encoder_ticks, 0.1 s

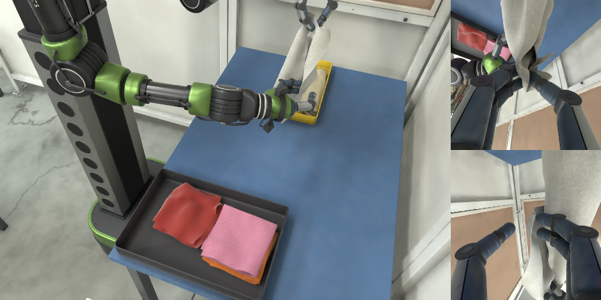R joints -12 -1 89 61 -18 -161, 595 30 286, 36 90 -24, -93 37 0, 28, tips 0 -23 146, 12 22 146, -12 22 146. L joints -12 18 121 -9 -95 -137, 578 85 448, 17 -37 -91, 89 45 -1, 0, tips 0 9 147, 12 -8 148, -12 -7 149. Torso joints 822. Base. Camera 689 -718 892, -25 60 -75, 92 39 0
1914,2039,3060,2737,1848,214,28,0,-23,146,12,22,146,-12,22,146,1909,2252,3429,1947,967,493,0,0,9,147,12,-8,148,-12,-7,149,822,0,0,2048

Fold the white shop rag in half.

1904,2044,3049,2752,1864,205,28,0,-23,146,12,22,147,-12,23,146,1909,2252,3429,1947,966,492,0,0,-18,132,12,13,138,-12,16,137,822,0,0,2048
